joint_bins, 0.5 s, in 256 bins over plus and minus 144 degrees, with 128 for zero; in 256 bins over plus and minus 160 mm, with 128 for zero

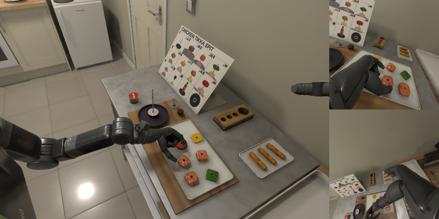R joints 91 56 -42 98 -98 90 -84, 505 -259 504, 28 77 -57, 81 -51 -29, 96, tips 15 -12 123, 21 106 124, 4 106 125, -13 107 122, -28 104 102. L joints 13 12 -29 109 13 -53 71, 486 0 74, 23 -76 -61, -96 -29 0, 38, tips 15 -11 125, 15 -83 126, 6 -44 74, -10 -40 66, -21 -39 60. Torso joints 389. Camera 189 -271 675, 45 55 -70, 78 -62 2

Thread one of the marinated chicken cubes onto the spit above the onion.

128 128 128 128 128 128 128 255 128 128 128 128 128 128 128 128 128 128 128 128 128 128 128 129 128 124 122 125 134 131 102 128 128 128 128 128 128 128 128 128 128 128 128 128 128 128 128
